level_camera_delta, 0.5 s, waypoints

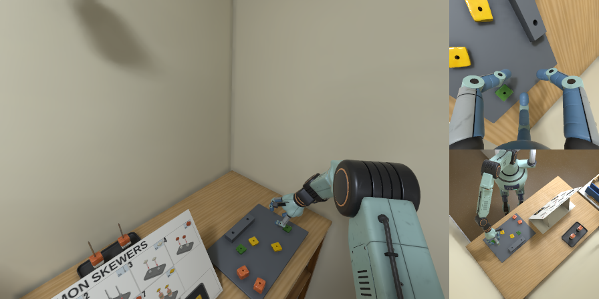R 228 659 648, -35 87 35, 29 -25 92, 50, tips 0 -33 146, 28 16 146, -29 17 147. Base. Camera 738, 0 47 88, 100 0 0

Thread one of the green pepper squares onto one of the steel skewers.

R538517491500500501499t500499500i499499500m499500500 B500500500
